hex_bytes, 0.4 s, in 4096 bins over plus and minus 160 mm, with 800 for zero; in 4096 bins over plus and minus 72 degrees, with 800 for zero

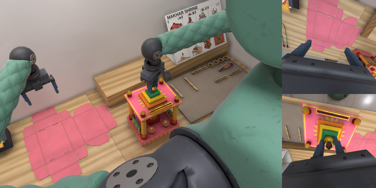R 24 739 710, 0 100 0, -62 0 -79, 31. L -455 725 661, 0 100 0, 83 0 56, 110. Base. Camera 1043, -3 74 67, 100 4 0

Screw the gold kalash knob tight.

7FD7FC8397F78008BBFEB800800800800800800000800800800
